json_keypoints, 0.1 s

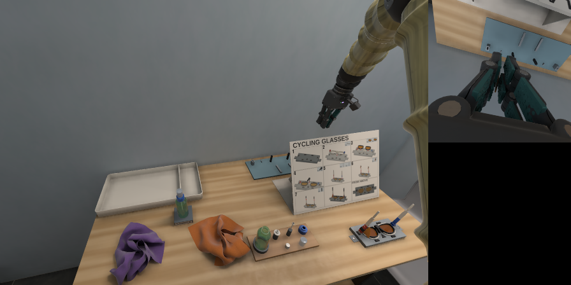R 882 -410 279, 15 4 -99, -29 96 0, 7. Base. Camera 138 8 677, 81 7 -59, 9 -100 0
{"arm": {"points": [864.1, -415.1, 397.7, 886.2, -423.1, 279.2, 878.2, -396.8, 279.2]}, "base": [0.0, 0.0, 0.000]}

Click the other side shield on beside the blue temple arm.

{"arm": {"points": [830.0, -438.9, 428.4, 850.3, -443.2, 309.8, 844.5, -424.0, 309.8]}}
